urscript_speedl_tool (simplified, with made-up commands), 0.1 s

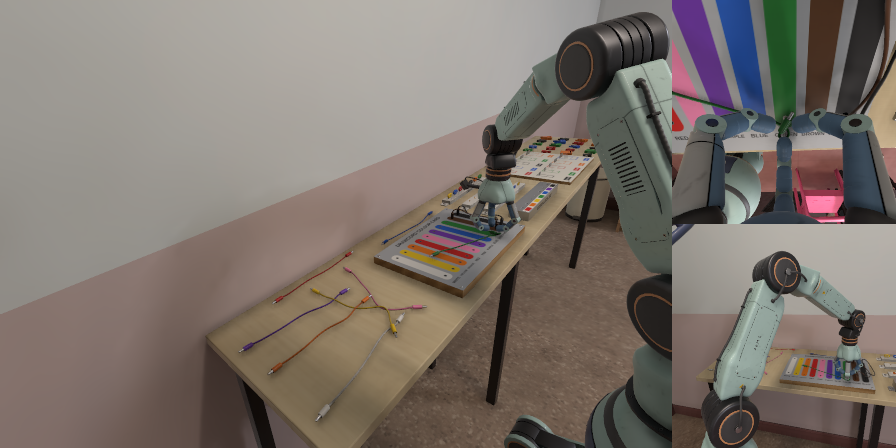R 396 456 855, 0 100 -1, 97 0 22, 21, tips 0 -19 132, 16 9 133, -16 9 132. Base. Camera 495, -4 42 91, 100 9 0

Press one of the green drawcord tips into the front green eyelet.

speedl(in_tool([0.009, -0.003, -0.005, 0.00, 0.00, 0.00]), a=5)
rq_move(222)
set_thumb([0.000, 0.027, -0.003])
set_index([-0.029, -0.022, 0.001])
set_middle([0.021, -0.022, -0.002])
set_base([0.000, 0.000, 0.00])
